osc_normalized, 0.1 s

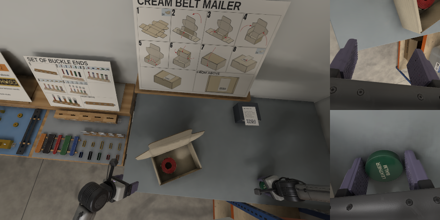R 53 -521 13, 0 0 -100, 98 21 0, 58. L 176 166 159, 10 -46 -88, -41 -83 39, 80. Base. Head -8 69. Camera 215 -8 887, 36 -5 -93, -14 -99 0

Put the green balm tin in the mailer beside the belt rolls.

[0.000, 0.000, 0.000, 0.000, 0.000, 0.000, 0.09, 0.000, 0.000, 0.000, 0.000, 0.000, 0.000, -0.70, 0.000, 0.000, 0.000, 0.000, 0.000]
